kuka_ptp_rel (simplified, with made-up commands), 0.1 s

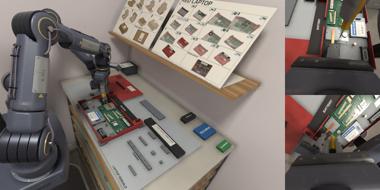R joints -64 49 -37 85 11 65 71, 426 70 144, 0 0 -100, -68 -74 0, 16. L joints 11 37 2 106 34 47 -125, 449 113 49, 0 -71 -70, -100 -1 0, 0. Torso joints 458. Base. Camera 134 -632 620, 53 64 -55, 81 -58 10

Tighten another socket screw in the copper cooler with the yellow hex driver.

R: PTP_REL {A1 2.04, A2 -0.84, A3 3.38, A4 -0.08, A5 -2.68, A6 -0.15, A7 -10.80}
R: GRIP(0.1)
